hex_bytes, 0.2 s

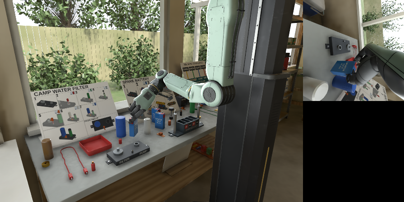R -95 359 897, -59 79 18, -29 0 -96, 32, tips 20 22 148, 20 91 150, 8 54 76, -13 51 67. Base. Camera 481, 0 28 96, 100 1 0

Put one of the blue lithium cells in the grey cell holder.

7647DF70E84680285ADAE800800800800800800800800800800800800800800800
